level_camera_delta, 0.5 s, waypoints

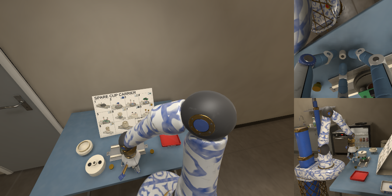R -78 649 237, 0 100 0, -66 0 75, 25, tips 0 -21 147, 18 10 147, -18 10 147. Base. Camera 679, 0 60 80, 100 0 0

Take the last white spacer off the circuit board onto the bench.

R467441544499558500500t500500500i499500499m500500500 B500500500
